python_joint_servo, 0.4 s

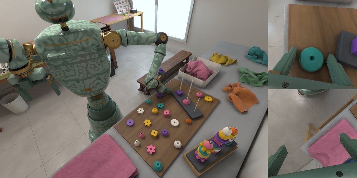R joints 126 32 -97 110 -99 110 -139, 398 -106 370, 0 0 -100, 0 100 0, 110. L joints 22 86 -70 118 66 -109 14, 199 575 30, -18 72 -67, 97 24 0, 63. Torso joints 347. Base. Camera 867 227 733, -72 10 -68, 22 97 -9
right.servo_j([2.205, 0.550, -1.689, 1.913, -1.719, 1.919, -2.425])
right.gripper.move(0.110)
left.servo_j([0.387, 1.502, -1.229, 2.055, 1.158, -1.910, 0.247])
left.gripper.move(0.063)
torso.move(0.347)
base.move(0.000, 0.000, 0.000)

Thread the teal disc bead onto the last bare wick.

left.servo_j([0.385, 1.497, -1.231, 2.051, 1.154, -1.908, 0.247])
left.gripper.move(0.035)
